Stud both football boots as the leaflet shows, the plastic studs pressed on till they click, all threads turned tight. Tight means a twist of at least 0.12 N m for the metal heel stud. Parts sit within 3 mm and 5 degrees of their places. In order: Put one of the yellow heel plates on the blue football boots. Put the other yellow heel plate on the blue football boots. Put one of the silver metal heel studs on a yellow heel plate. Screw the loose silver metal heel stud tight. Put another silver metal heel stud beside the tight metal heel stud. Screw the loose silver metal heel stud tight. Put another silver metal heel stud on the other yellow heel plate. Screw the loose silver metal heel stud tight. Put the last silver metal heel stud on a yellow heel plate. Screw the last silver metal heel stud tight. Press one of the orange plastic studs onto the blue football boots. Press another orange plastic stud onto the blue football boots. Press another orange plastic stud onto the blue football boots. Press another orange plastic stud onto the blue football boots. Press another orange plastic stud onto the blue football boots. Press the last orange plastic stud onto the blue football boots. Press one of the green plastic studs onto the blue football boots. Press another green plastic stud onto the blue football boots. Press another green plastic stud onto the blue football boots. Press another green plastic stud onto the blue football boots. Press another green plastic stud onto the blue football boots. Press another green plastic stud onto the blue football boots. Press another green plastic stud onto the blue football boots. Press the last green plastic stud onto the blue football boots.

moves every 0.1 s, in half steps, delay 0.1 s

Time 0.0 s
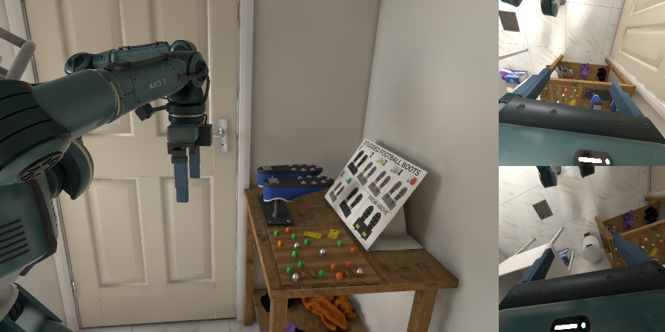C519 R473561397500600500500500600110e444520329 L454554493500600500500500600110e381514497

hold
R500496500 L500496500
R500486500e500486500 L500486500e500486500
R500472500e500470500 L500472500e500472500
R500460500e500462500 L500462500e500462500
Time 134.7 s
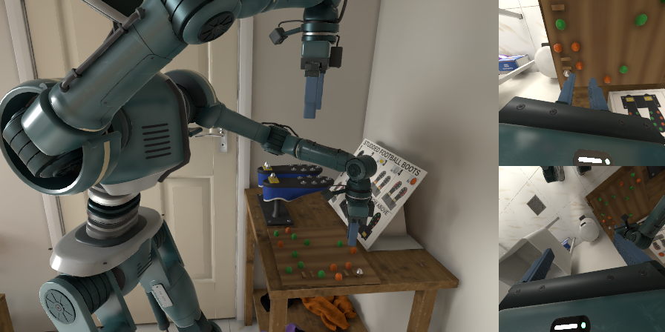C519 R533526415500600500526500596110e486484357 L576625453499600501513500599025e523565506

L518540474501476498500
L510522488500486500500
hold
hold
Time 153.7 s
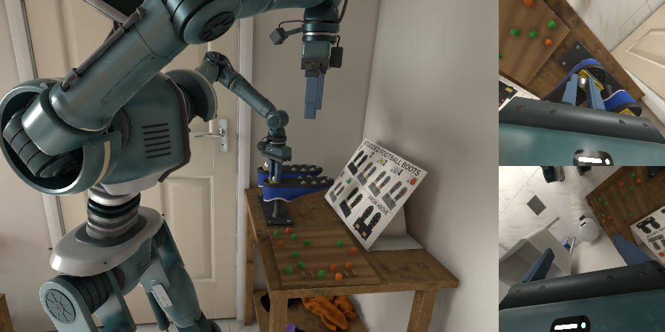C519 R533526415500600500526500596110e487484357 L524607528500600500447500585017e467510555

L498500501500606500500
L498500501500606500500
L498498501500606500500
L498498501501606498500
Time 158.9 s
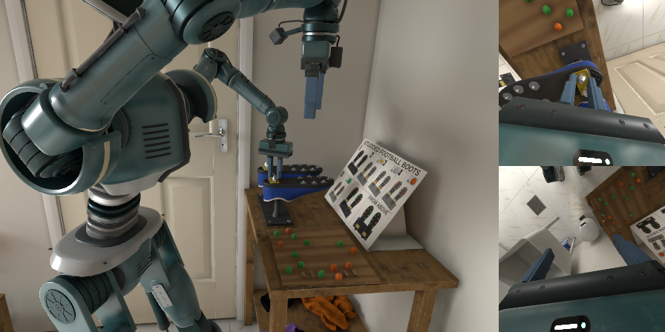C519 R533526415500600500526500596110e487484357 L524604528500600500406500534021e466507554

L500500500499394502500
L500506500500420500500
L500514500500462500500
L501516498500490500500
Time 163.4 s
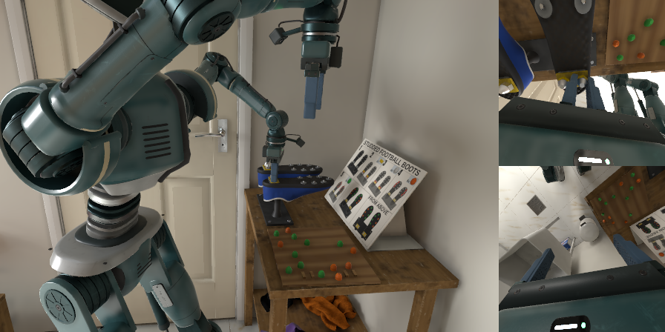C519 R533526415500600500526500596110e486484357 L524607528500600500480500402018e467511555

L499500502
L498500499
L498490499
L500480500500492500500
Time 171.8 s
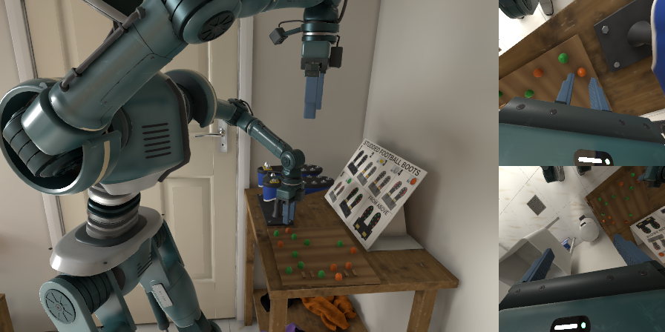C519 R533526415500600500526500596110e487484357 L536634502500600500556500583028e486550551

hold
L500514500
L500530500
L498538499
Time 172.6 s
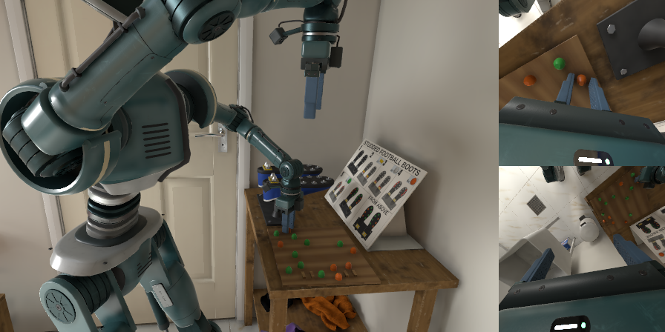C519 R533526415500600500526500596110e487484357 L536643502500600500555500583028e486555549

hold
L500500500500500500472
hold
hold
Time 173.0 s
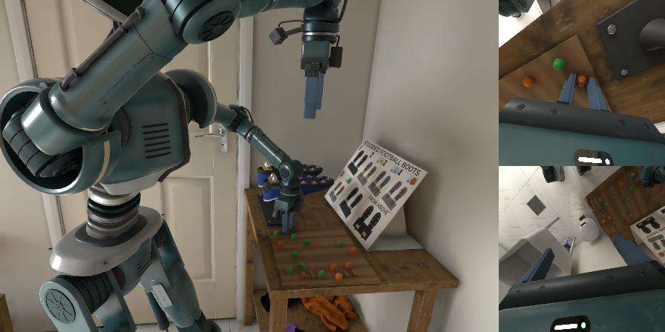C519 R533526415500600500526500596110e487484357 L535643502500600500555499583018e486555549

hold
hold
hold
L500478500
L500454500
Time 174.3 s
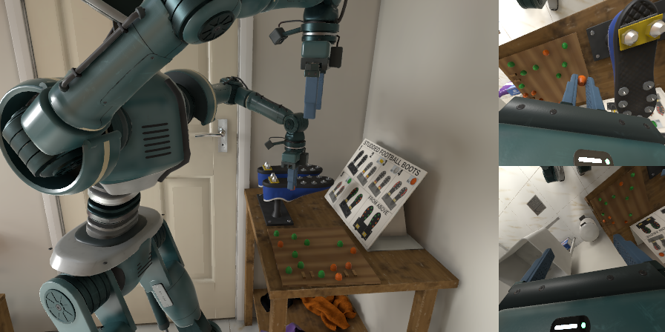C519 R533526415500600500526500596110e487484357 L538603509500600500539500592016e482531555

L537462594500478500500e478466504
L539478601500476500500e482480503
L538488605501476498500e494490500
L538494603501478498500
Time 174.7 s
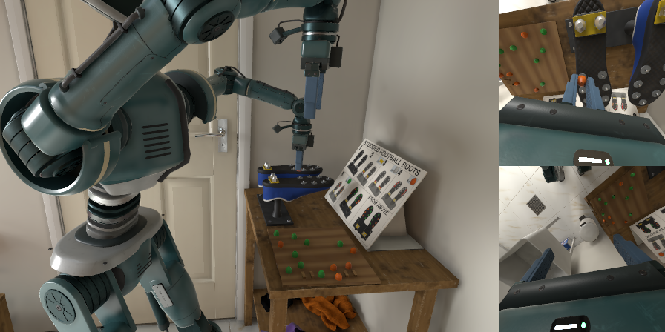C519 R533526415500600500526499596110e487484357 L545596528500600500524501597016e477522555

L540496604500478500500
L540500606502478501500
L540504606502476499500
L538504603502478499500
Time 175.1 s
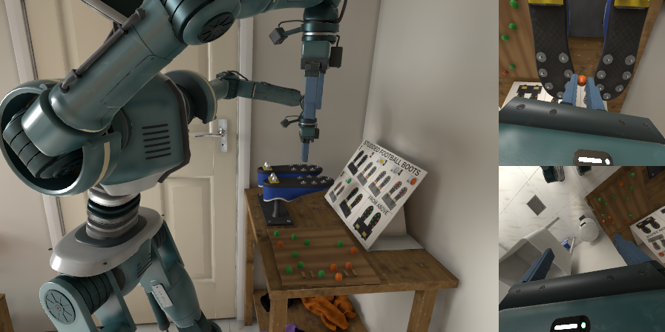C519 R533526415500600500526499596110e486484357 L554595554500600499504501600016e479526555

L537508599502480499500
L532512589502482499500
L524516568502488501500
L517518542502492501500
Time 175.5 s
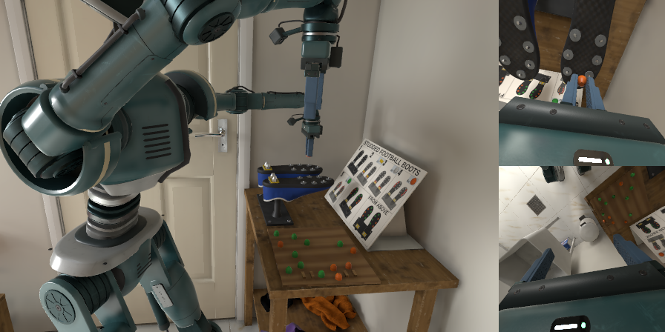C519 R533526415500600500526500596110e486484357 L560596573500600499491501600016e488540552

L509512519
hold
hold
L500500500
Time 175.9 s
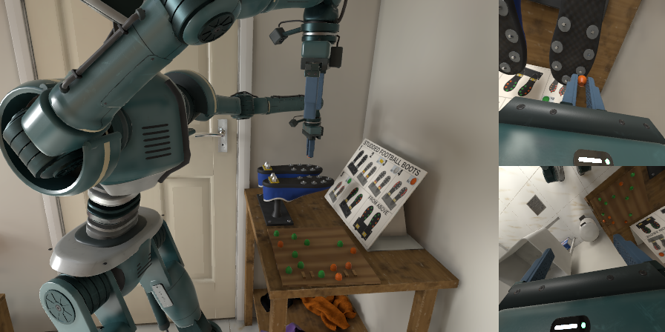C519 R533526415500600500526500596110e486484357 L562599578500600500487500599016e493544549

L500502500
L499514498
L498524493
L499528496
L500524500
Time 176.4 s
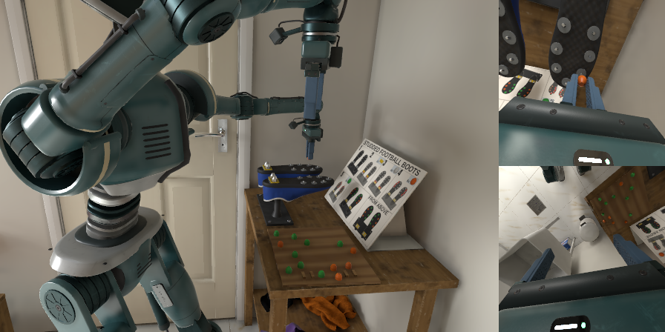C519 R533526415500600500526500596110e486484357 L562602578500600500487500599016e492545549

L500520500
L500516500
L500516500
L500520500
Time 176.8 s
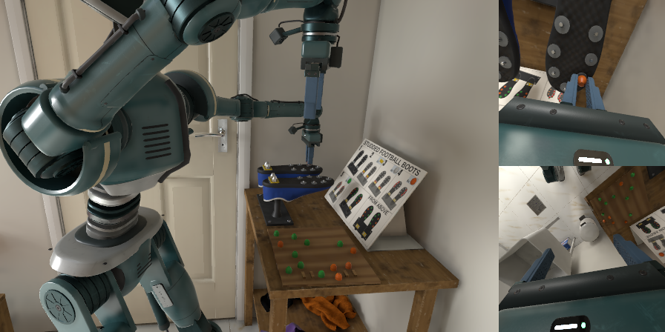C519 R533526415500600500526500596110e486484357 L562606578500600500487500599016e492546549

L500526500
L500538500
L500540500
L500538500
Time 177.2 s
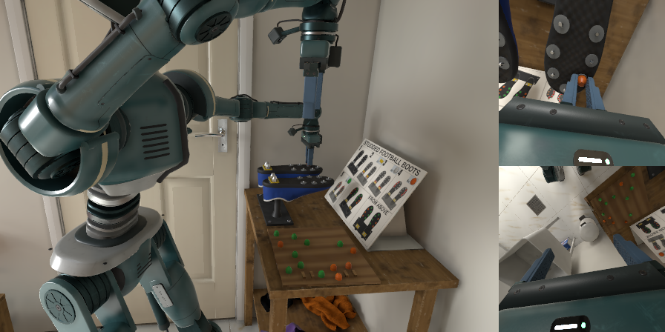C519 R532526414501600501526499596110e486484357 L562607578502600500487500599016e493547548

L500538500
hold
L500532500
L500514500
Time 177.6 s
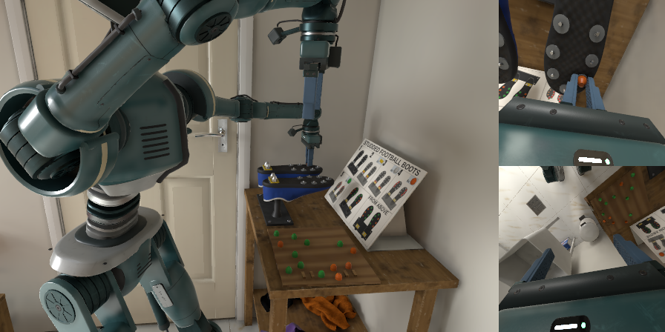C519 R532526414501600501526499596110e487484357 L562608578502600500487500599016e493547548

L500496500
L500492500
hold
hold
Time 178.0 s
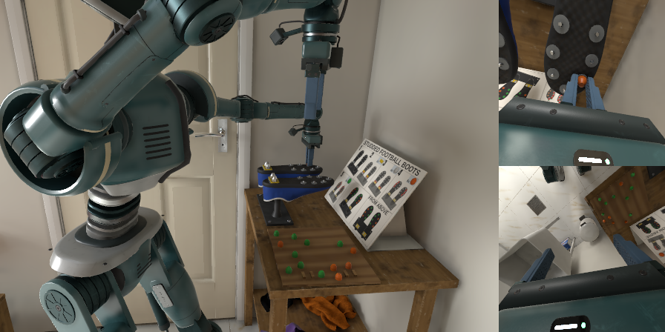C519 R533526415500600500526500596110e486485357 L562608578500600500488500599016e493547549

hold
L500492500500498500512
hold
hold
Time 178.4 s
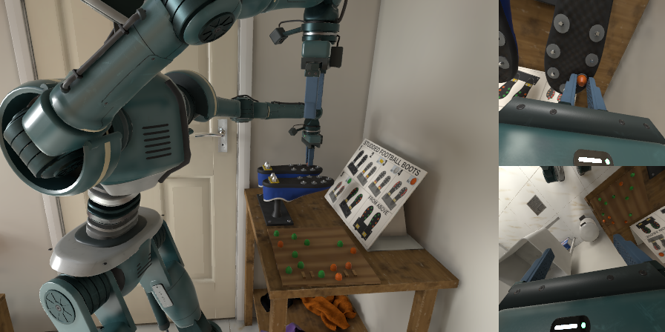C519 R533526415500600500526500596110e486484357 L562607578500600500487500599024e493547548

hold
L500500500
L500480500
L498460493
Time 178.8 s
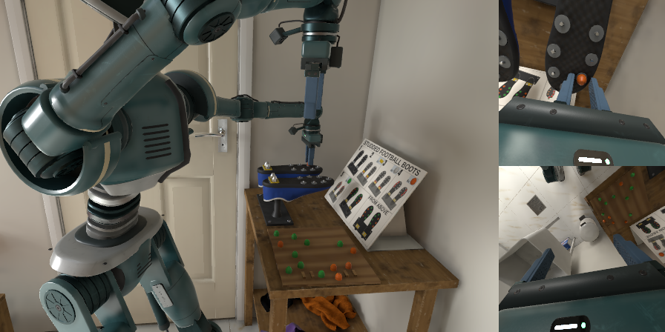C519 R533526415500600500526500596110e486484357 L562606578500600500487500599028e493547548

L489450467
L476452439
L469460416
L465470402
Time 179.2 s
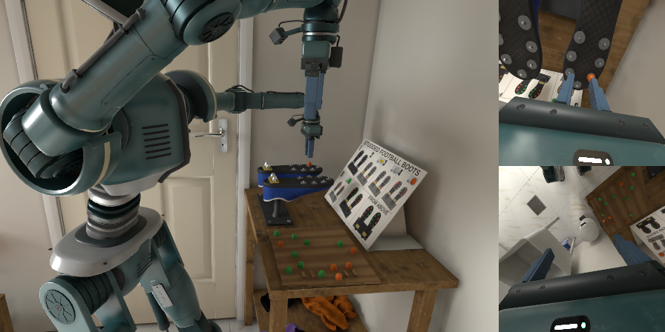C519 R533526415500600500526500596110e486484357 L559595569500600501487499599028e486539552

L462482397
L462492397498500501500e474450505
L462500397
L462506397
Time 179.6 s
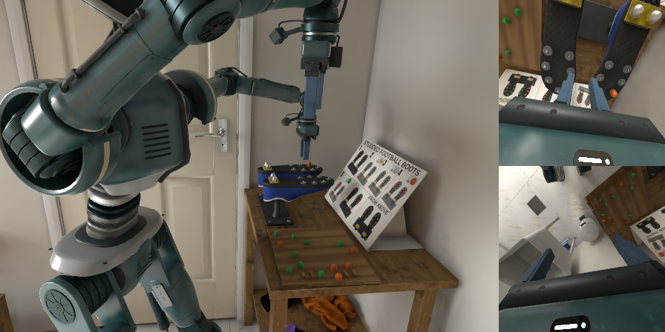C519 R533526415500600500526500596110e486484357 L551592546500600501487499599028e478523555

L461514399
L463520399
L465530402
L466536404
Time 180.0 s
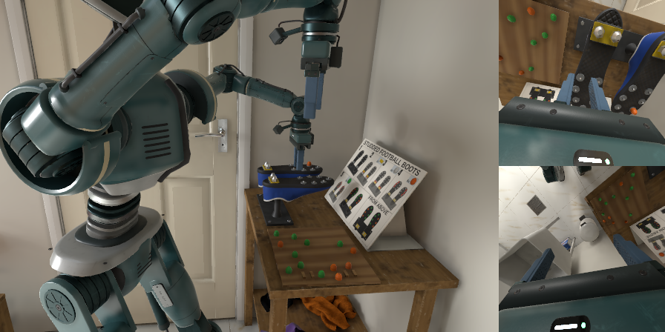C519 R533526415500600500526500596110e487484357 L543595524500600501487499599028e476521555

L467544407
L468550411
L469556416
L470562420499500502500
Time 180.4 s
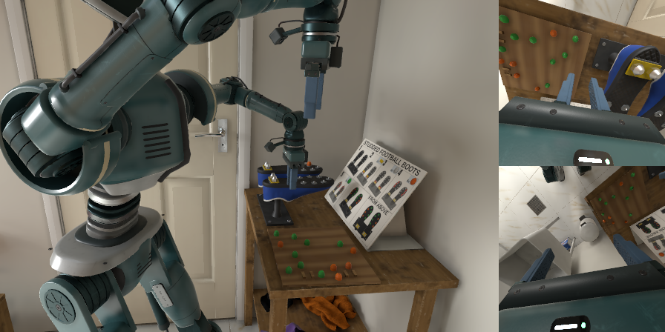C519 R533526415500600500526500596110e487484357 L536605504501600500487500599028e482531555

L473570423
L475576430
L478578439
L482576449
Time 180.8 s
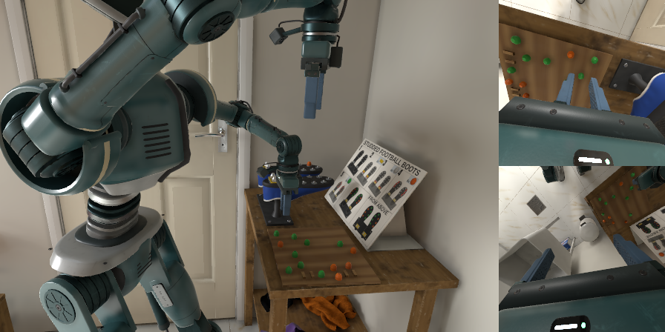C519 R533526415500600500526500596110e487484357 L530621487500600500487500599028e488551550

L487564465
L492546479
L497526491
L499508498
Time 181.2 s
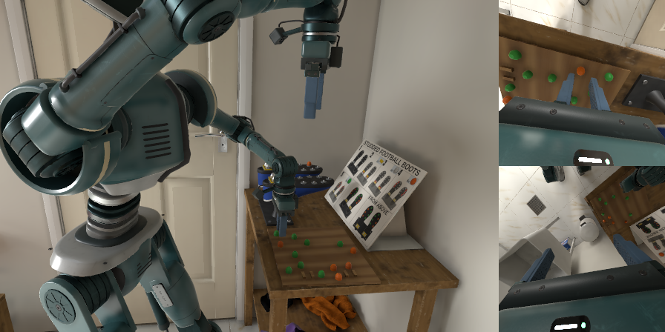C519 R533526415500600500526500596110e487484357 L528633480500600500487500599028e490564544

hold
hold
L500514500
L500530500
L500538500
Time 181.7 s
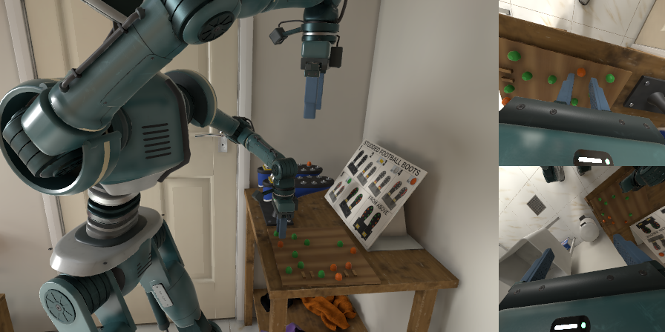C519 R533526415500600500526500596110e487484357 L528634480500600500487500599028e489565543

L500536500
L500524500
L500512500
L500506500
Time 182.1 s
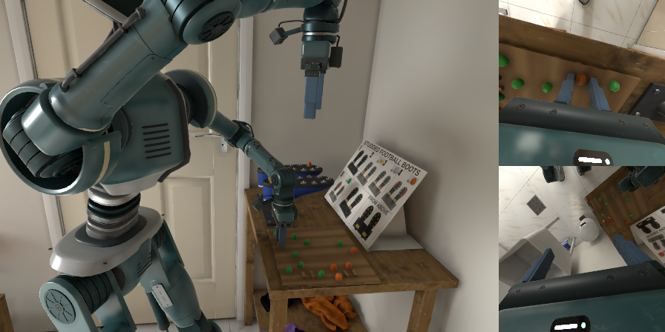C519 R533526415500600500526500596110e487484357 L527642480500600500487500599028e489568542

hold
hold
L500500500500500500472
hold
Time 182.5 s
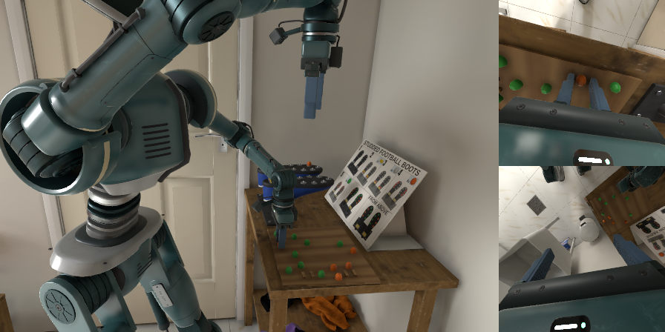C519 R533526415500600500526500596110e487484357 L527643480500600500487500599028e489568542

hold
hold
hold
hold
L499480502
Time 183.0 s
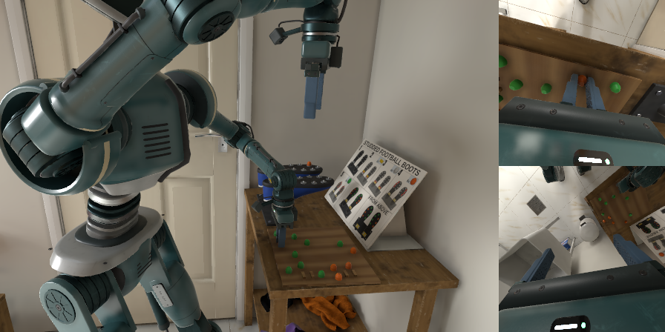C519 R533526415500600500526500596110e487484357 L527643480500600500487500599017e489568542

L500456506
L506434521
L510420536
L514414550
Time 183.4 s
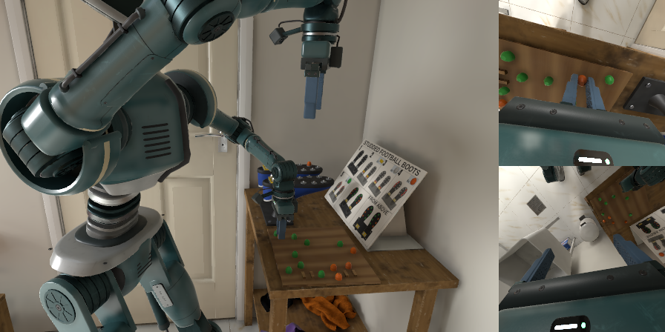C519 R533526415500600500526500596110e487484357 L528634482500600500487500599017e489563545

L516414559
L518418566
L518424572
L521428577
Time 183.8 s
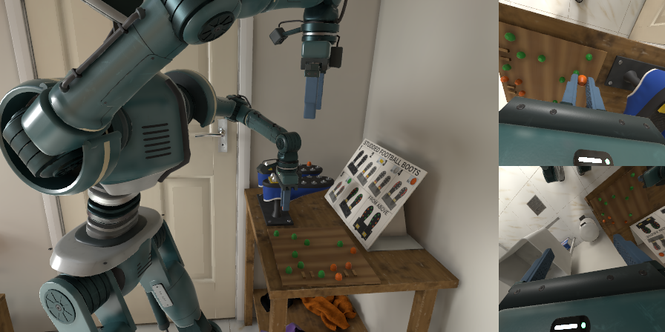C519 R533526415500600500526500596110e487484357 L531615495500600500487500599017e485543552

L522434582
L524440587e463416506
L525446593e464436502
L526456595e469450499
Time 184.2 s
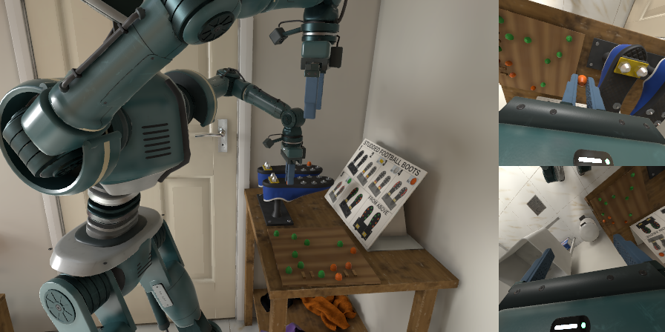C519 R533526415500600500526500596110e487484357 L536600513500600500487500599017e478522555

L525464597
L527470600
L528476602
L527488604501500498500
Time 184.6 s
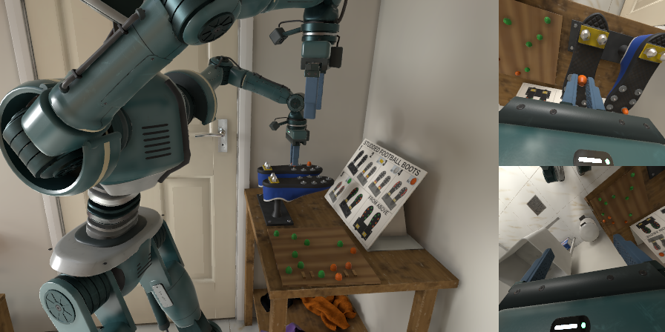C519 R533526415500600500526500596110e486484357 L541592535500600500487500599017e473514555

L529498605
L529506605
L528514602
L526524595
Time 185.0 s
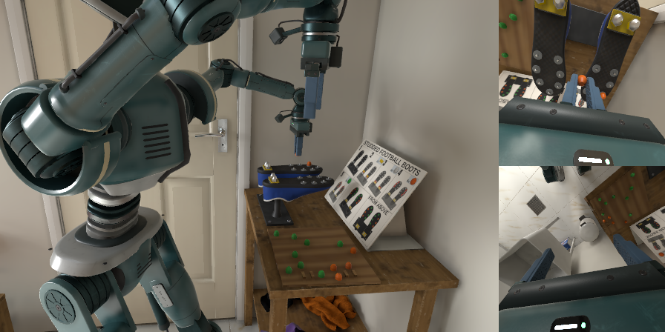C519 R533526415500600500526499596110e486484357 L547591558500600499487501599017e474517555

L523532584
L515534561
L510532536
L506518516
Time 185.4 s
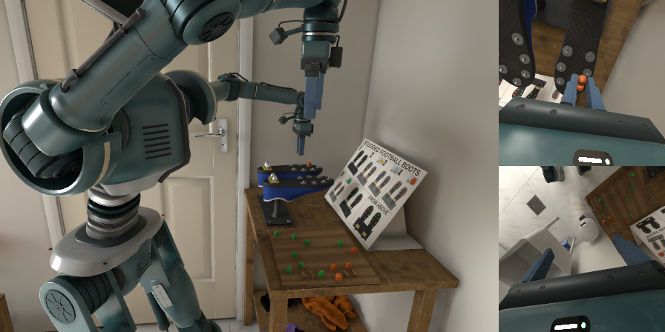C519 R533526415500600500526500596110e486484357 L552597576500600499487501599017e481529555

L503506505
hold
hold
L500512500
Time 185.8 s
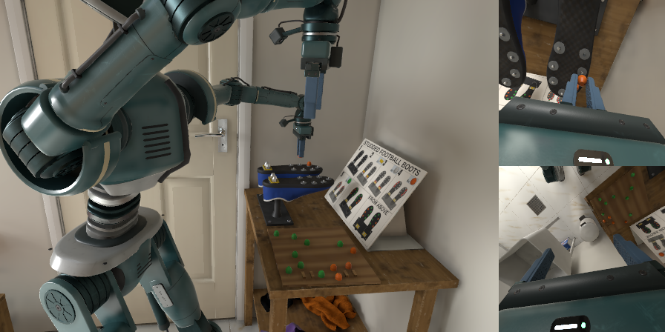C519 R533526415500600500526500596110e486484357 L552599579500600500487500599017e482532554

L499524502
L499530502
L502526501
L501520498
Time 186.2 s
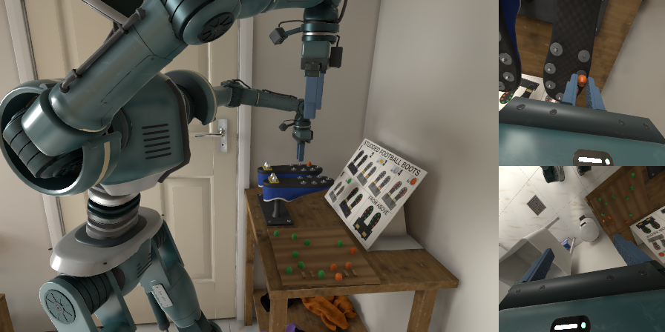C519 R533526415500600500526500596110e486484357 L552603579500600500487500599017e483534554

L500516500
L500516500
L500520500
L500528500
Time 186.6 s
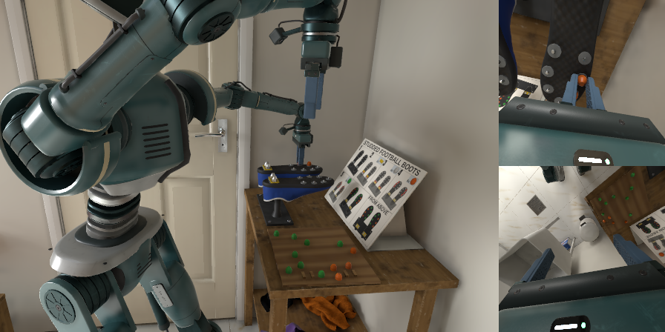C519 R533526415500600500526499596110e486484357 L552607579500600500487500599017e483535554

L500538500
L500542500
hold
hold
